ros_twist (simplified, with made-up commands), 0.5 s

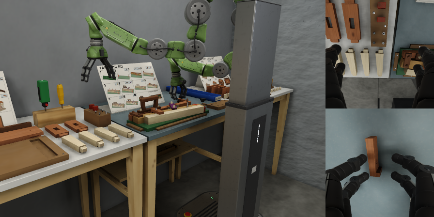R 444 -90 43, -2 -20 -98, 12 97 -20, 42, tips 18 -29 147, 18 29 147, -18 29 147, -18 -29 147. L 409 529 244, 0 0 -100, 0 -100 0, 126, tips 18 74 147, 18 -74 147, -18 -74 147, -18 74 147. Base. Camera -693 1141 436, 70 -66 -27, -69 -73 1

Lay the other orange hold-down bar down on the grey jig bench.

right_twist: {linear: {x: 0.004, y: -0.009, z: -0.025}, angular: {x: 0.38, y: -0.04, z: 0.00}}
right_gripper: {position: 0.042}
right_thumb: {thumb_x: 0.000, thumb_y: 0.000, thumb_z: 0.000}
right_index: {index_x: 0.000, index_y: 0.000, index_z: 0.000}
right_middle: {middle_x: 0.000, middle_y: 0.000, middle_z: 0.000}
right_ring: {ring_x: 0.000, ring_y: 0.000, ring_z: 0.000}
left_twist: {linear: {x: 0.000, y: 0.000, z: 0.000}, angular: {x: 0.00, y: 0.00, z: 0.00}}
left_gripper: {position: 0.126}
left_thumb: {thumb_x: 0.000, thumb_y: 0.000, thumb_z: 0.000}
left_index: {index_x: 0.000, index_y: 0.000, index_z: 0.000}
left_middle: {middle_x: 0.000, middle_y: 0.000, middle_z: 0.000}
left_ring: {ring_x: 0.000, ring_y: 0.000, ring_z: 0.000}
cmd_vel: {linear: {x: 0.000, y: 0.000}, angular: {z: 0.000}}
